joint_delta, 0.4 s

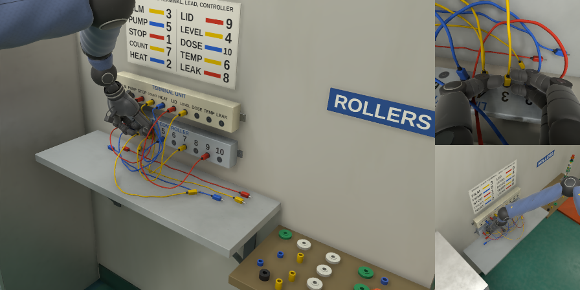R joints 101 17 -120 90 -54 -16 60, 944 -11 94, 47 2 -88, -20 98 -8, 12, tips 0 -19 158, 15 13 158, -15 17 159. Torso joints 724. Base. Camera 162 -1106 697, 66 61 -43, 70 -72 5

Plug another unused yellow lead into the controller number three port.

R506500502507489507510510t500497501i500513504m500503500 B500500500
